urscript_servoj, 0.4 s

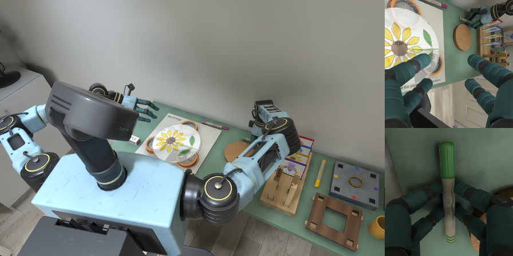R joints 88 38 -123 56 -70 61 32, 573 -349 15, 0 0 -100, -95 32 0, 10, tips 19 -13 131, 19 13 130, -19 14 131, -19 -12 131. L joints 85 66 -84 117 -67 47 -59, 471 99 253, 21 -73 -65, -26 -68 69, 44, tips 18 30 131, 19 -30 131, -19 -30 131, -19 30 131. Torso joints 710. Base. Camera -179 -281 923, 65 21 -73, 20 -97 -10
servoj([1.5347, 0.6640, -2.1479, 0.9737, -1.2261, 1.0597, 0.5529]) # right
rq_move(232) # right
set_thumb([0.019, -0.013, 0.131]) # right
set_index([0.019, 0.013, 0.130]) # right
set_middle([-0.019, 0.014, 0.131]) # right
set_ring([-0.019, -0.012, 0.131]) # right
servoj([1.4751, 1.1565, -1.4678, 2.0361, -1.1695, 0.8249, -1.0325]) # left
rq_move(154) # left
set_thumb([0.018, 0.030, 0.131]) # left
set_index([0.019, -0.030, 0.131]) # left
set_middle([-0.019, -0.030, 0.131]) # left
set_ring([-0.019, 0.030, 0.131]) # left
set_torso([0.710])
set_base([0.000, 0.000, 0.0000])

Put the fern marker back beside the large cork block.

servoj([1.5323, 0.6615, -2.1474, 0.9696, -1.2249, 1.0602, 0.5509]) # right
rq_move(221) # right
set_thumb([0.019, -0.017, 0.131]) # right
set_index([0.019, 0.016, 0.130]) # right
set_middle([-0.019, 0.017, 0.131]) # right
set_ring([-0.019, -0.015, 0.131]) # right
servoj([1.4751, 1.1548, -1.4677, 2.0336, -1.1688, 0.8257, -1.0331]) # left
rq_move(153) # left
set_index([0.019, -0.031, 0.131]) # left
set_base([0.000, 0.000, -0.0001])
